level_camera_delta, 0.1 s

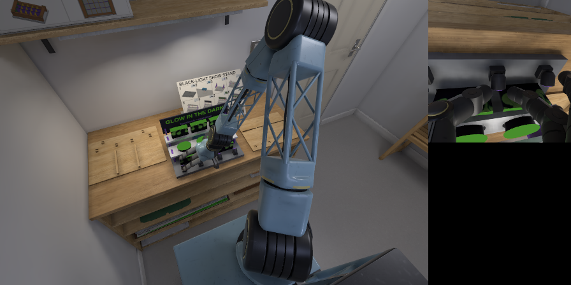R -73 848 596, -35 91 23, -87 -22 -44, 22, tips 0 -23 174, 30 95 176, 0 22 177, -30 95 176. Base. Camera 1779, 0 77 64, 100 0 0

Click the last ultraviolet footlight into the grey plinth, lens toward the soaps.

R499477509495501493501t500500499i500504498m500501500r500504498 B500500500
